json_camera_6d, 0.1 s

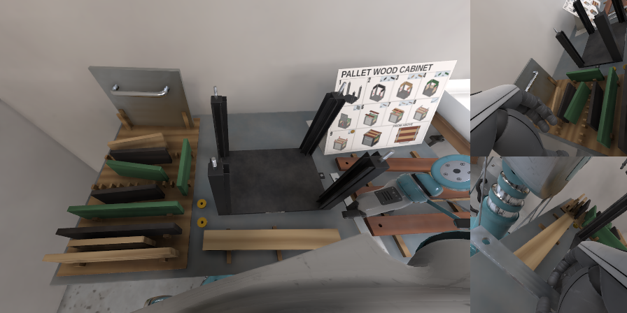R 334 166 487, 0 57 82, -99 9 -6, 11, tips 17 28 107, 18 64 108, 6 45 63. L -504 35 234, 0 56 83, -56 68 -47, 37, tips 15 -21 124, 24 -73 126, 6 -73 125. Base. Head -16 56. Camera 554, 0 -57 -82
{"right": {"position": [0.334, 0.166, 0.487], "rotation": [0.106, 0.817, -0.567, -0.994, 0.088, -0.058], "gripper": 0.011, "thumb": [0.017, 0.028, 0.107], "index": [0.018, 0.064, 0.108], "middle": [0.006, 0.045, 0.063]}, "left": {"position": [-0.504, 0.035, 0.234], "rotation": [0.827, 0.467, -0.313, -0.562, 0.683, -0.466], "gripper": 0.037, "thumb": [0.015, -0.021, 0.124], "index": [0.024, -0.073, 0.126], "middle": [0.006, -0.073, 0.125]}, "base": [0.000, 0.000, 0.000], "head": [-0.276, 0.969]}

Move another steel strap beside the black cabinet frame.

{"right": {"position": [0.335, 0.187, 0.518], "rotation": [0.105, 0.820, -0.563, -0.994, 0.088, -0.057], "gripper": 0.000, "thumb": [0.017, 0.039, 0.101], "index": [0.020, 0.054, 0.103], "middle": [0.006, 0.045, 0.062]}, "left": {"position": [-0.504, 0.036, 0.235], "rotation": [0.827, 0.467, -0.314, -0.563, 0.683, -0.466], "gripper": 0.038, "thumb": [0.016, -0.021, 0.124], "index": [0.024, -0.073, 0.125], "middle": [0.006, -0.073, 0.125]}, "base": [0.000, 0.000, 0.000], "head": [-0.274, 0.969]}
